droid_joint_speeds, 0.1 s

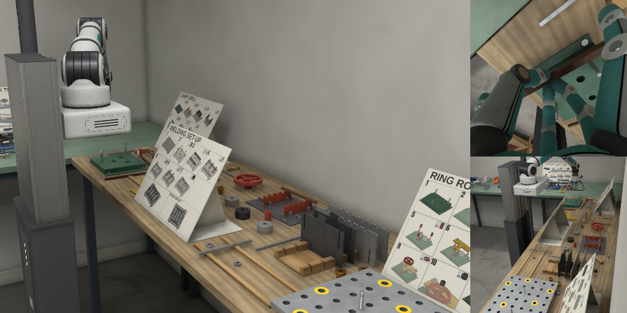R joints -69 67 58 0 55 157, 312 649 119, 0 0 -100, 3 -100 0, 6, tips 0 -11 146, 89 -29 145, 6 9 146, -6 9 146, -94 -31 143. Torso joints 865. Base. Camera -372 -1609 654, 50 83 -27, 86 -51 1

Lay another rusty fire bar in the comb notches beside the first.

[0.22, -0.58, 0.93, 0.00, -0.37, -0.57, 1.00, 0.000, 0.000, 0.000, 0.000, 0.000, 0.000, 0.000, 0.000, 0.000, 0.000, 0.000, 0.000, 0.000, 0.000, 0.000, 0.000, 0.000, 0.000, 0.00]
